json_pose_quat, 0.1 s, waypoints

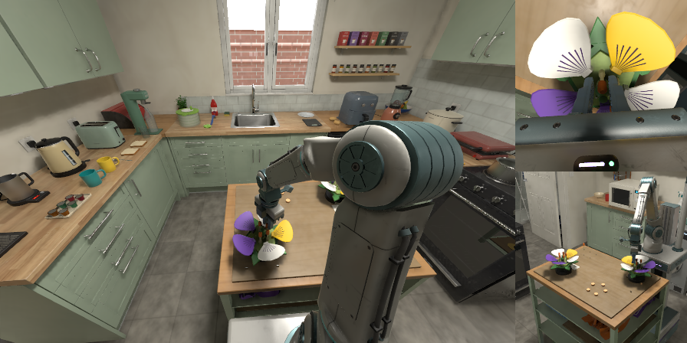R 429 78 152, 0 0 -100, -83 -55 0, 20. Base. Camera 11 144 708, 81 -5 -59, -6 -100 0
{"arm": {"position": [0.429, 0.078, 0.152], "rotation": [0.001, 0.881, -0.473, 0.003], "gripper": 0.020}, "base": [0.000, 0.000, 0.000]}

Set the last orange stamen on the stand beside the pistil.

{"arm": {"position": [0.426, 0.061, 0.174], "rotation": [0.000, 0.882, -0.471, 0.002]}}
